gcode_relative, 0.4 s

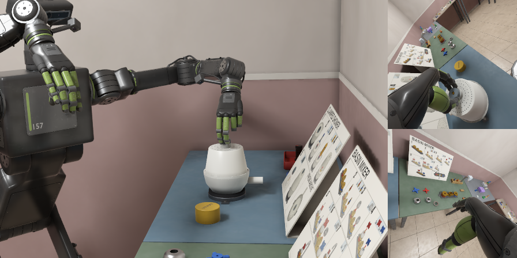R 519 -158 375, 0 0 -100, 100 0 0, 96, tips 15 -12 123, 21 106 124, 4 106 125, -13 107 122, -28 104 102. L 433 398 182, 0 1 -100, -65 76 1, 21, tips 16 -29 124, 25 -65 125, 6 -66 125, -10 -43 56, -22 -42 51. Base. Camera 1690 -723 586, -76 61 -22, 63 78 -4

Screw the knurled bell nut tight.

T2 G91 G1 X1.0 Y0.7 Z-1.2 A-0.7 B0.2 C-48.6 S5.6
